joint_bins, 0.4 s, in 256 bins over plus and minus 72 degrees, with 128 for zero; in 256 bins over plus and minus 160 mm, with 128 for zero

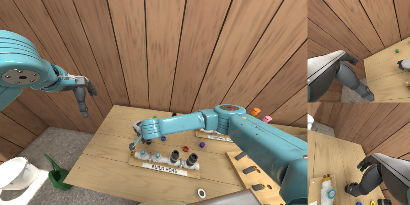R joints 67 21 -92 109 27 -75 74, 421 10 183, 0 0 -100, 93 36 0, 64, tips 15 7 124, 21 87 125, 4 86 125. L joints 79 41 -51 127 59 -110 67, 441 173 439, 0 0 -100, -100 0 0, 96, tips 15 12 123, 21 -106 124, 4 -106 125. Torso joints 399. Base. Camera 122 -14 701, 72 -13 -68, -17 -98 0

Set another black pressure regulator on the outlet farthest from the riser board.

123 135 126 113 125 147 122 170 128 128 128 128 128 128 128 128 128 128 128 128 128 128 128 128 255 128 128 128 128 128 128 128 128 128 128 128 128 128
